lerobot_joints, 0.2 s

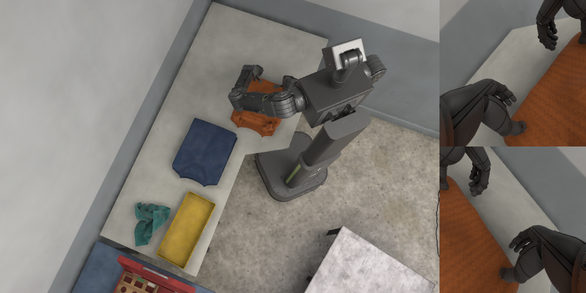R joints -3 -2 -42 84 -35 -75 79, 361 -17 839, -8 4 -100, 86 -50 -9, 39, tips 13 13 104, 18 65 106, 3 66 105, -11 65 102, -23 67 92. L joints 40 28 -78 66 69 -31 -28, 483 104 839, -5 7 -100, -51 86 9, 39, tips 13 -13 104, 18 -65 105, 3 -66 105, -11 -66 102, -23 -67 91. Torso joints 935. Base. Camera -387 668 2825, 27 -9 -96, -40 -92 -3
{"right_j1.pos": -3.4, "right_j2.pos": -1.8, "right_j3.pos": -41.9, "right_j4.pos": 84.3, "right_j5.pos": -35.2, "right_j6.pos": -74.8, "right_j7.pos": 78.7, "right_grip.pos": 49, "right_thumb_x.pos": 12.6, "right_thumb_y.pos": 13.3, "right_thumb_z.pos": 104.3, "right_index_x.pos": 17.5, "right_index_y.pos": 65.0, "right_index_z.pos": 105.6, "right_middle_x.pos": 3.1, "right_middle_y.pos": 65.5, "right_middle_z.pos": 105.0, "right_ring_x.pos": -10.7, "right_ring_y.pos": 65.3, "right_ring_z.pos": 102.0, "right_little_x.pos": -22.8, "right_little_y.pos": 67.2, "right_little_z.pos": 91.6, "left_j1.pos": 39.6, "left_j2.pos": 28.4, "left_j3.pos": -78.4, "left_j4.pos": 66.3, "left_j5.pos": 69.4, "left_j6.pos": -31.3, "left_j7.pos": -27.9, "left_grip.pos": 49, "left_thumb_x.pos": 12.8, "left_thumb_y.pos": -13.5, "left_thumb_z.pos": 104.5, "left_index_x.pos": 17.8, "left_index_y.pos": -64.9, "left_index_z.pos": 105.2, "left_middle_x.pos": 3.3, "left_middle_y.pos": -65.7, "left_middle_z.pos": 105.2, "left_ring_x.pos": -10.6, "left_ring_y.pos": -65.8, "left_ring_z.pos": 102.4, "left_little_x.pos": -23.3, "left_little_y.pos": -66.9, "left_little_z.pos": 91.4, "t1.pos": 935.3, "forward.pos": 0.0, "left.pos": 0.0, "turn_left.pos": 0.0}

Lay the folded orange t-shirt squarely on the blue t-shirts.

{"right_j1.pos": -2.0, "right_j2.pos": -1.3, "right_j3.pos": -43.5, "right_j4.pos": 80.6, "right_j5.pos": -34.5, "right_j6.pos": -73.0, "right_j7.pos": 81.8, "right_grip.pos": 48, "right_thumb_x.pos": 12.5, "right_thumb_y.pos": 13.6, "right_thumb_z.pos": 104.2, "right_index_x.pos": 17.6, "right_index_y.pos": 65.3, "right_index_z.pos": 105.5, "right_middle_x.pos": 3.1, "right_middle_y.pos": 65.4, "right_middle_z.pos": 105.0, "right_ring_x.pos": -10.7, "right_ring_y.pos": 65.1, "right_ring_z.pos": 101.9, "right_little_x.pos": -22.7, "right_little_y.pos": 67.1, "right_little_z.pos": 91.6, "left_j1.pos": 38.8, "left_j2.pos": 26.5, "left_j3.pos": -78.4, "left_j4.pos": 62.3, "left_j5.pos": 71.1, "left_j6.pos": -29.8, "left_j7.pos": -31.3, "left_grip.pos": 48, "left_thumb_x.pos": 12.7, "left_thumb_y.pos": -13.8, "left_thumb_z.pos": 104.4, "left_index_x.pos": 17.8, "left_index_y.pos": -65.2, "left_index_z.pos": 105.2, "left_middle_x.pos": 3.3, "left_middle_y.pos": -66.3, "left_middle_z.pos": 104.9, "left_ring_x.pos": -10.6, "left_ring_y.pos": -65.9, "left_ring_z.pos": 102.4, "left_little_x.pos": -23.3, "left_little_y.pos": -67.1, "left_little_z.pos": 91.6, "t1.pos": 935.3, "forward.pos": 0.1, "left.pos": 0.0, "turn_left.pos": 0.0}
